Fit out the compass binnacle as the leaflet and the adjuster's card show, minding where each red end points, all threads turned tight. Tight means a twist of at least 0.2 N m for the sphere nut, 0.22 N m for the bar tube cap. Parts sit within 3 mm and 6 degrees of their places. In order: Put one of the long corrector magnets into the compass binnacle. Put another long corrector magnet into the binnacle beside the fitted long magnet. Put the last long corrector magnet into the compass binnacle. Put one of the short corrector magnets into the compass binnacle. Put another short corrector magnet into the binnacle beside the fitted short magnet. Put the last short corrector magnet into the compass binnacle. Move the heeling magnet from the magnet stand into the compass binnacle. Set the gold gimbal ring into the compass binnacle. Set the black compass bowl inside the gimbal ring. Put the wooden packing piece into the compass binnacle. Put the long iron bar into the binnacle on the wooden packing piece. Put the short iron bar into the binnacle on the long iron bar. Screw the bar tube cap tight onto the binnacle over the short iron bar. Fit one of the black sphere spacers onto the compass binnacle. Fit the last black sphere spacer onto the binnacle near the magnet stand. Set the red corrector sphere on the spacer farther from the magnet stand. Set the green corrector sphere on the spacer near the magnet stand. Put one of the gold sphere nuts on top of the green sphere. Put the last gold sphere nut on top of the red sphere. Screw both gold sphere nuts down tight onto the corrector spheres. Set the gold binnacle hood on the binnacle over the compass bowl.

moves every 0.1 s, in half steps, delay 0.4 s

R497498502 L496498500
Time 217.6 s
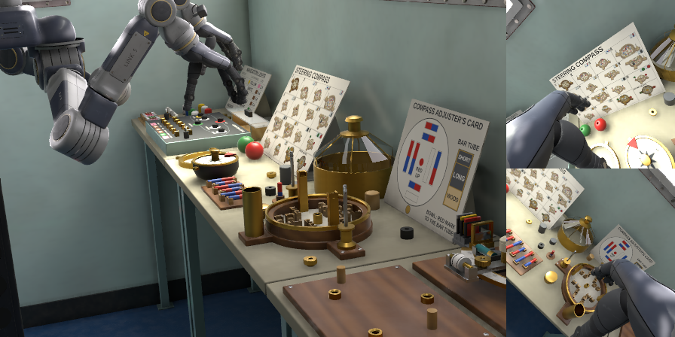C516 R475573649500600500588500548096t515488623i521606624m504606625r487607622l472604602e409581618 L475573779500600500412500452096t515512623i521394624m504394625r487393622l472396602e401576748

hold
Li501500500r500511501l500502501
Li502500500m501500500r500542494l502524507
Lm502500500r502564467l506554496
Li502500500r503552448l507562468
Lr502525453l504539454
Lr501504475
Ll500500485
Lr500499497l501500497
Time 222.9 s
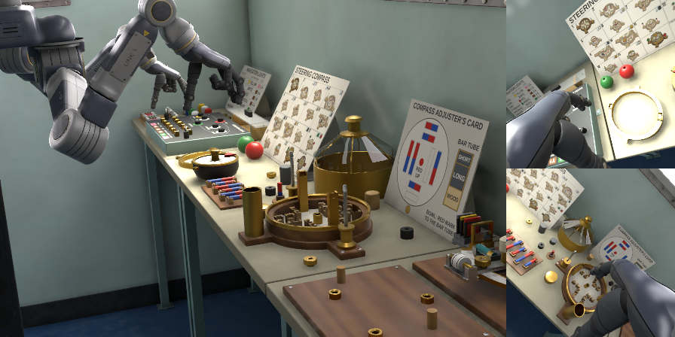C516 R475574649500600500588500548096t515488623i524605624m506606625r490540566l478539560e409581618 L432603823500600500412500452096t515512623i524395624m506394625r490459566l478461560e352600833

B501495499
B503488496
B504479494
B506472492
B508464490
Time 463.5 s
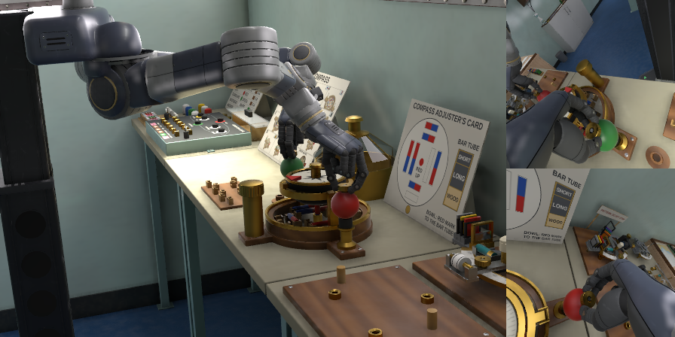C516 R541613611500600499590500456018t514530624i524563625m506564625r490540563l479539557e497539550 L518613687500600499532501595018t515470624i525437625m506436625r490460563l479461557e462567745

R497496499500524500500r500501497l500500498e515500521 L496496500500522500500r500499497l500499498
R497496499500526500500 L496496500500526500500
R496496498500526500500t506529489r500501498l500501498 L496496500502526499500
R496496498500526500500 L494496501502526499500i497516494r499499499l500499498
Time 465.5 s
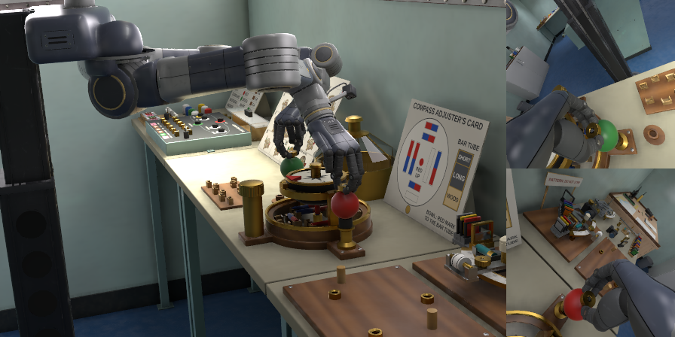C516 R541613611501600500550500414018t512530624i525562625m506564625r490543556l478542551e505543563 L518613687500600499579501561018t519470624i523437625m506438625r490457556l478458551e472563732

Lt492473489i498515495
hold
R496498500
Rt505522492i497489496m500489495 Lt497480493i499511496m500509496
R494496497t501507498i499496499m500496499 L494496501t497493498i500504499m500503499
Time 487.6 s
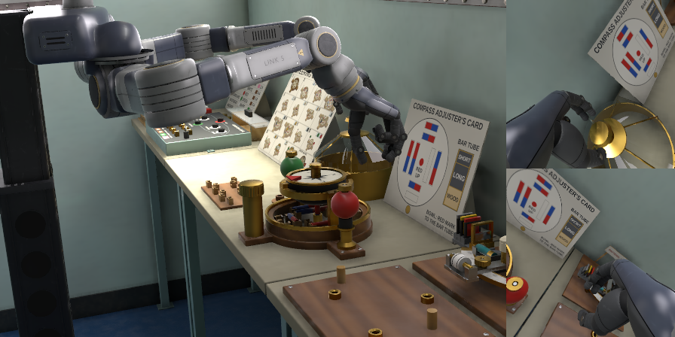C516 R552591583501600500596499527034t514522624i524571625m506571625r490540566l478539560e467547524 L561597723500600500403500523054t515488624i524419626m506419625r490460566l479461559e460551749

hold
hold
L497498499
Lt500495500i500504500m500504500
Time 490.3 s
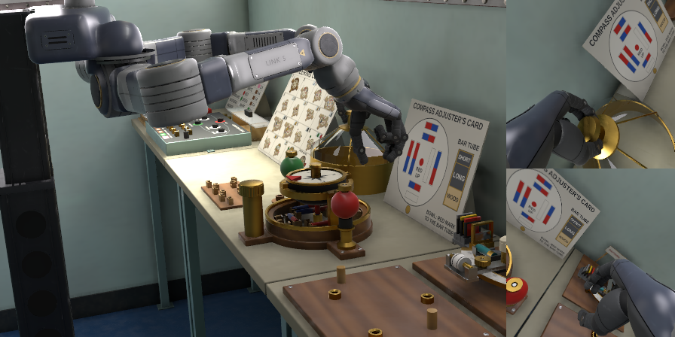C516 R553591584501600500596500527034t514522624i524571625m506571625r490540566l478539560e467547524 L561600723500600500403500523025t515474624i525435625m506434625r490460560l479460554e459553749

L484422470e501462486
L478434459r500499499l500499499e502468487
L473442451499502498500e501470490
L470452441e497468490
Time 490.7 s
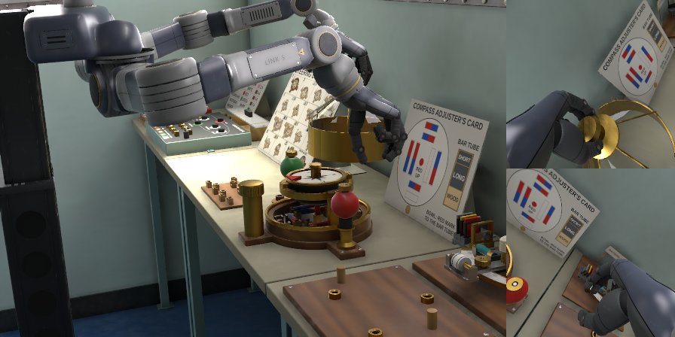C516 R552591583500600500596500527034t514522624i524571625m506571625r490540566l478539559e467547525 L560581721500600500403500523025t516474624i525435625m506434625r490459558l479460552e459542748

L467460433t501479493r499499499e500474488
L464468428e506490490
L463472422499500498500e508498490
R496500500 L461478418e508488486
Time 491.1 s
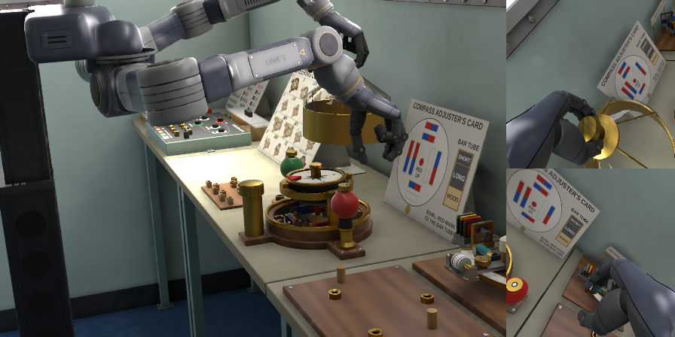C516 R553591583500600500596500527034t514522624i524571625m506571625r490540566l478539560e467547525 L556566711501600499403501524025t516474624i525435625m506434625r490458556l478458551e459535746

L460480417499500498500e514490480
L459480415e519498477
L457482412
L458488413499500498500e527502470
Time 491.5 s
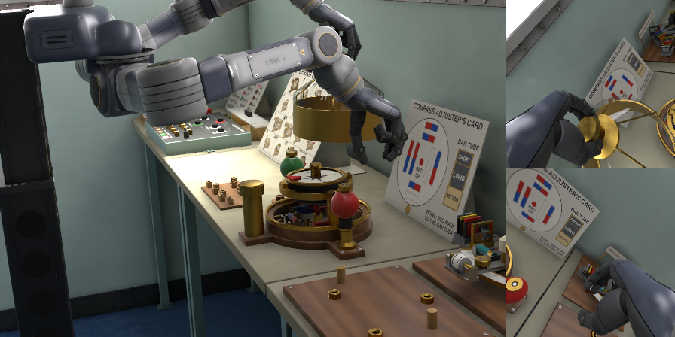C516 R553591583500600500596500527034t514522624i524571625m506571625r490540566l478539560e467547525 L548561694502600499403502524025t515474624i525435625m506434625r490458556l478458551e459531745

L459490415e528508469
L463492422
L465492430e525502464
L468490442499500498500e528514465
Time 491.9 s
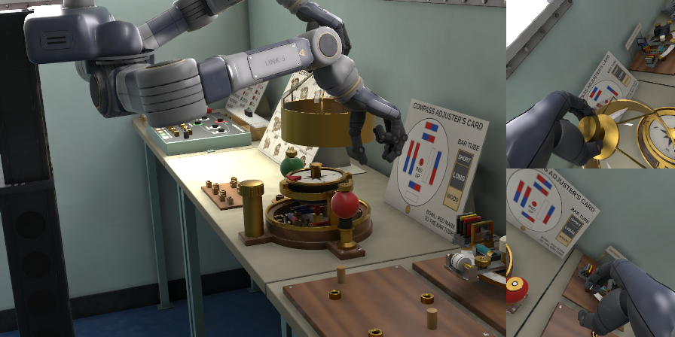C516 R552591583500600500596500527034t514522624i524571625m506571625r490540566l478539560e467547524 L541559677503600499403503524025t515474624i525435625m506434625r490458556l478458551e462529740

L474492453e522510471
L480494466e514498476
L483500475e507496484
L488510484
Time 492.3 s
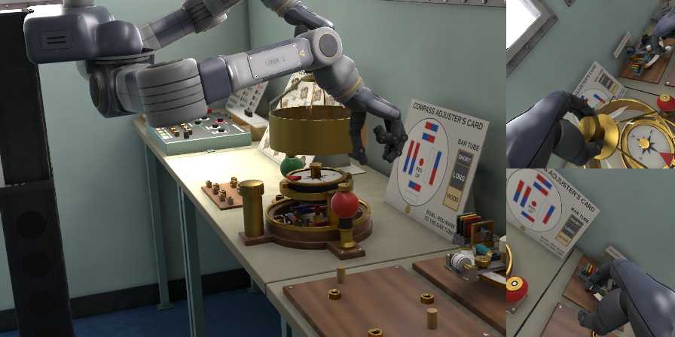C516 R552592583500600500596500527034t514522624i524571625m506571625r490540566l478539560e467547525 L533559657504600498403504524025t515474624i525435625m506434625r490458556l478458551e468530733

L491516493
L495510499
hold
L497492502501500497500
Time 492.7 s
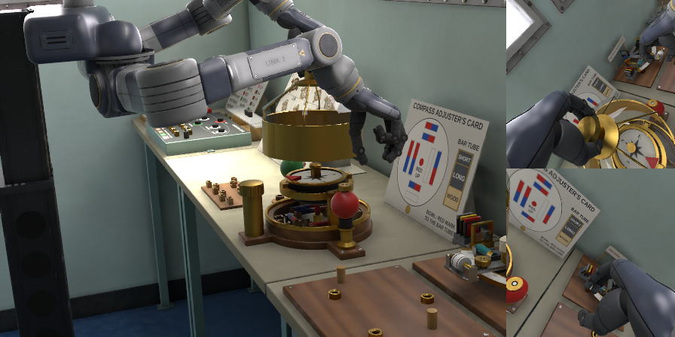C516 R552592583500600500596500527034t514522624i524571625m506571625r490540566l478539559e467547525 L529561649504600498403505524025t515474624i525435625m506434625r490458556l478458551e471531728

hold
L494490501
L495490503
L496498505
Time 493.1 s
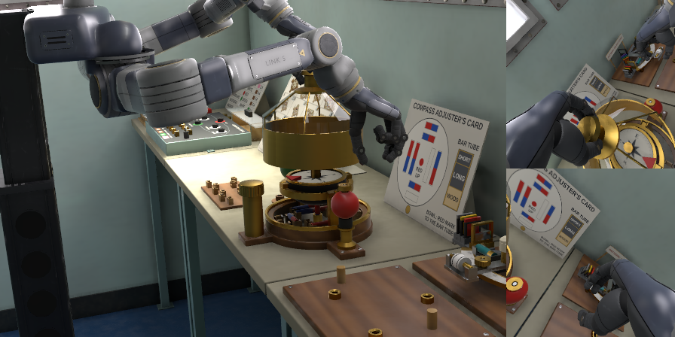C516 R553591583500600500596500527034t514522624i524571625m506571625r490540566l478539560e467547525 L529564649504600498403505524025t515474624i525435625m506434625r490458556l478458551e472533728

L497504506499500498500
L497508506t501479494m500511494r500499500
L496510505
L497522502
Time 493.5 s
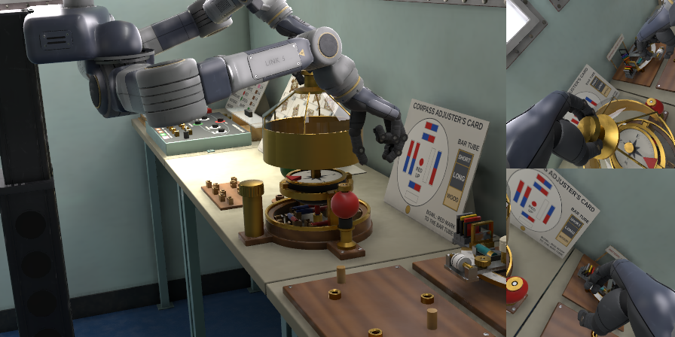C516 R552591583500600500596500527034t514522624i524571625m506571625r490540566l478539560e467547525 L529564649505600499403505524025t515474624i525435625m506434625r490458556l478458551e472533728

L496534500e503520505
L496542500e501518506
L497544502e503524505
L497544502e503524505
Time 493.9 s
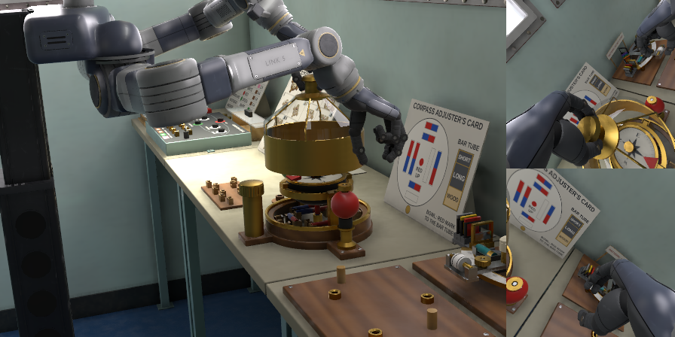C516 R552591583500600500596500527034t514522624i524571625m506571625r490540566l478539560e467547525 L529568650506600498403506524025t515474624i525435625m506435625r490457556l478458551e472535729

L494546501e502520503
L494544501e502524503
L496542500e502524503
L497536502e503522501
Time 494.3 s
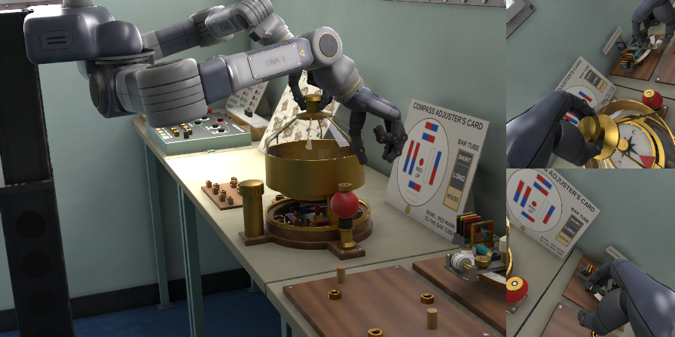C516 R552591583500600500596500527034t514522624i524571625m506571625r490540566l478539560e467547525 L530579650506600498403506524025t515475624i525435625m506434625r490457556l478458551e472540730

L496528500e503518498
L495520499e502510499
L494512494e505508492
Le502502496
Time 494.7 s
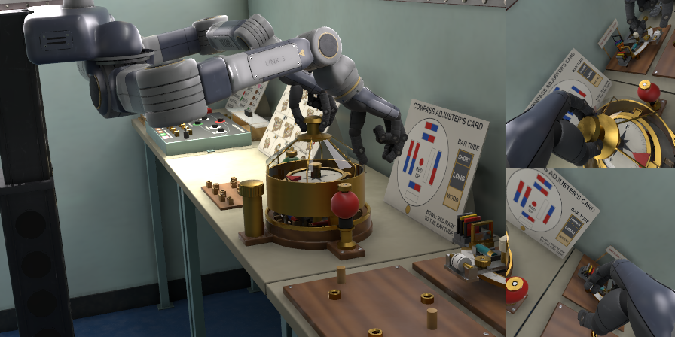C516 R552591583500600500596500527034t514522624i524571625m506571625r490540566l478539560e467547525 L529591650506600498403506524025t515475624i525435625m506435625r490457556l478458551e473545731

L496496500
hold
hold
L496502500t502484496i498510497m500508497
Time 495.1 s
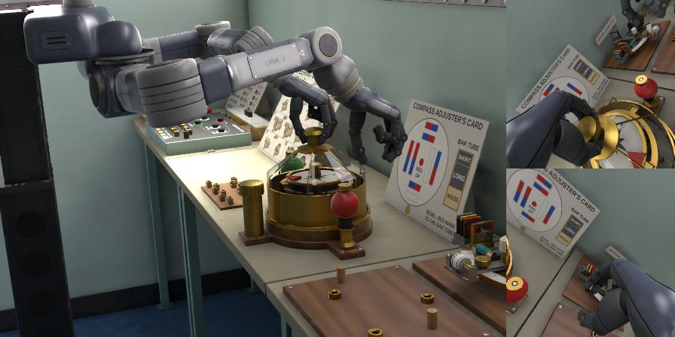C516 R552591583500600500596500527034t514522624i524571625m506571625r490540566l478539560e467547525 L529596649506600498403506524025t515475624i525435625m506435624r490457556l478458551e473548731

L496500500t501495499i499503499m500503499
Lt500501500i500499500m500499500
Lt500502500i500498500m500498500
Lt500503500i500497500m500497500
Lt500504500i500496500m500496500
Lt500512500i500486500m500487500r500502503l500501504
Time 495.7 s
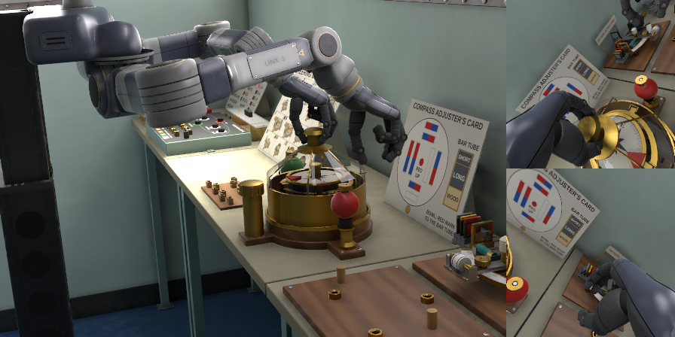C516 R552591583500600500596500527034t514522624i524571625m506571625r490540566l478539559e467547525 L529596649506600498403506524026t515475624i525434625m506434625r490457556l478458551e473548731

L498494504t500519501i499479500m500480501r500503504l500501503
L498468504t500517501i499480500m500481501r500501505l501502506
L496438509m500488500r500501503l500501503
L492416533l500500503e482458520
L487410561501498502500r500500502l500500502e468458540
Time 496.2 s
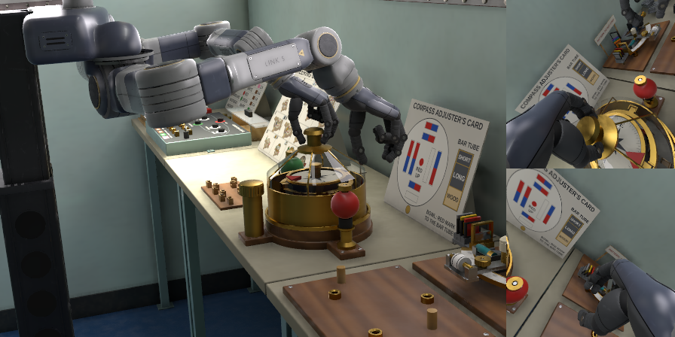C516 R552591583500600500596500527034t514522624i524571625m506571625r490540566l478539560e467547525 L529597648506600498403506524038t515481624i525428626m506428625r490457557l478459551e473548731

L481440593500498504500r500500502e452478561
L477476614501500506500r500500502e438500576
L479500617500500504500r500500502l501500501e434518574
L481510609500500504500r500500502l501500501e435524564
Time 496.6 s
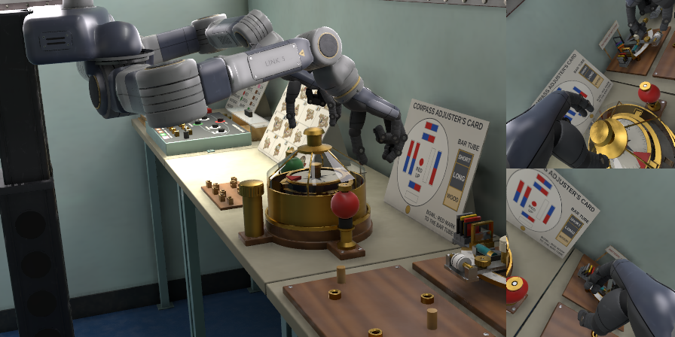C516 R552591583500600500596500527034t514522624i524571625m506571625r490540566l478539560e467547525 L529585651506600498403506524074t514498625i524409626m506409625r490460562l478460556e471543733

L481512586500500504500r500500502e445522549
L485508560502500503500l500501501e463514529
L492502530
L496500509
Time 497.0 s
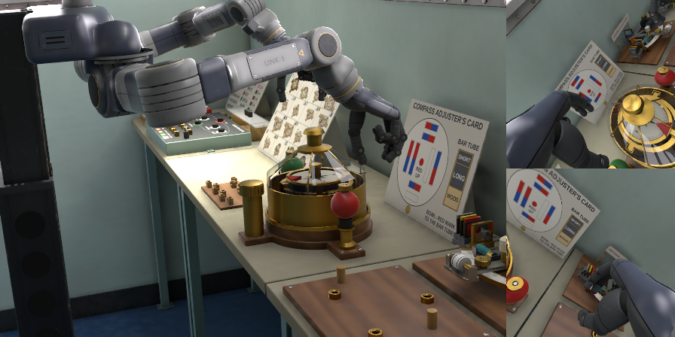C516 R552591583500600500596500527034t514522624i524571625m506571625r490540566l478539560e467547525 L525577674503600499403503523075t514498625i524408626m506408625r490460564l478460558e458542748

L498500501
R498498501
hold
hold
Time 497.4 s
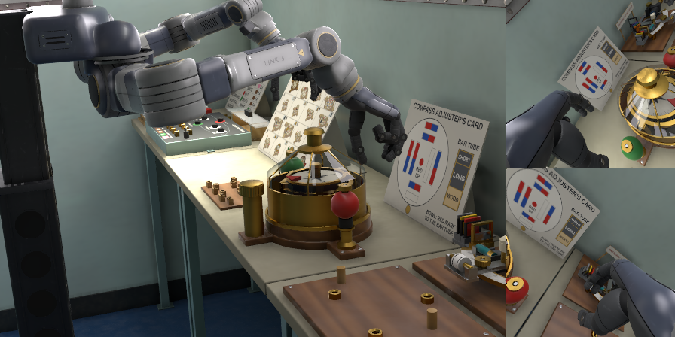C516 R552591583500600500596500527034t514522624i524571625m506571625r490540566l478539560e467547525 L522579688501600500403501523075t514498625i524408626m506408625r490460566l478461559e449545756

L498498501
L499498503
hold
hold
hold
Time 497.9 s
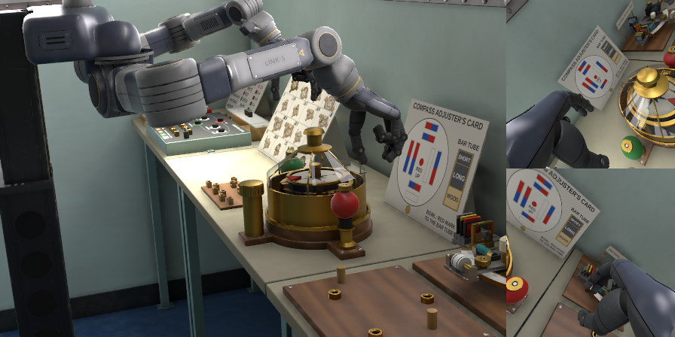C516 R552591583500600500596500527034t514522624i524571625m506571625r490540566l478539560e467547525 L522579688500600500403500523075t514498625i524408626m506408625r490460566l478461560e449545756

hold
hold
hold
hold
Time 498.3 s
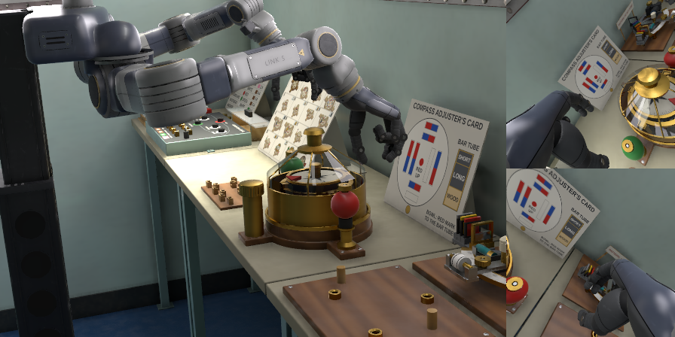C516 R552591583500600500596500527034t514522624i524571625m506571625r490540566l478539559e467547525 L522579688500600500403500523075t514498625i524408626m506408625r490460566l478461560e449545756

hold
hold
hold
hold
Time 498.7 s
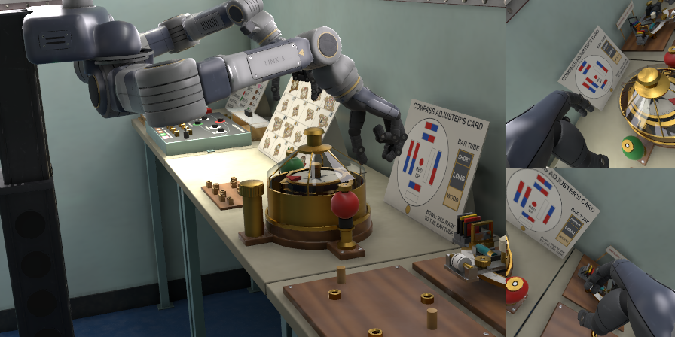C516 R552591583500600500596500527034t514522624i524571625m506571625r490540566l478539560e467547525 L522579688500600500403500523075t514498625i524408626m506408625r490460566l478461560e449545756

hold
hold
hold
hold
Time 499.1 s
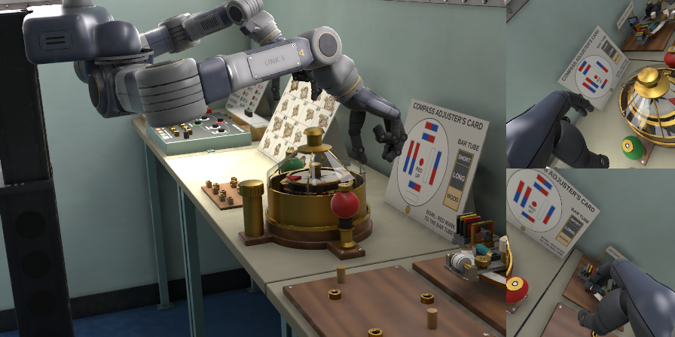C516 R552591583500600500596500527034t514522624i524571625m506571625r490540566l478539560e467547525 L522579688500600500403500523075t514498625i524408626m506408625r490460566l478461560e449545756

done
